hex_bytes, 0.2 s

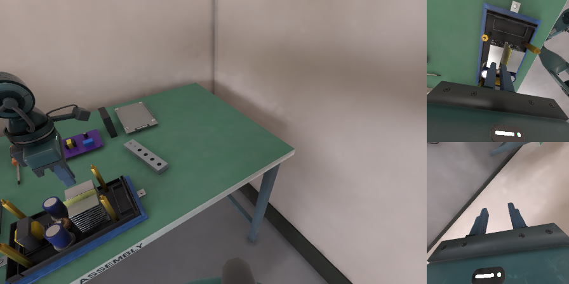R 437 229 149, 5 91 41, -12 -40 91, 43. L -330 356 290, 0 100 1, 57 1 -82, 10. Base. Head 6 41. Camera 1299, 0 65 76, 100 0 0

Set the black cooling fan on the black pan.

8008008008008008009AC800800800800800800E8E96D934800800800
